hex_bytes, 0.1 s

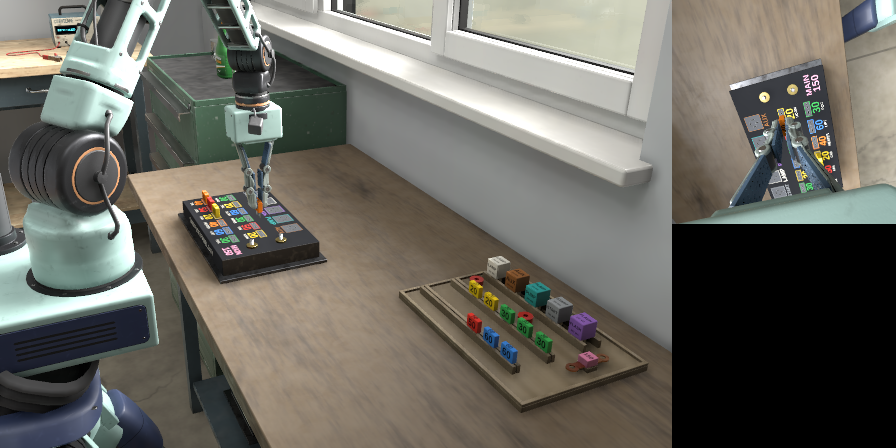R -153 518 1270, 1 100 -2, -91 0 -42, 8. Base. Camera 645, 0 41 91, 100 0 0

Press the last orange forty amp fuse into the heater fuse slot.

70F89280F800800800FFF800800800
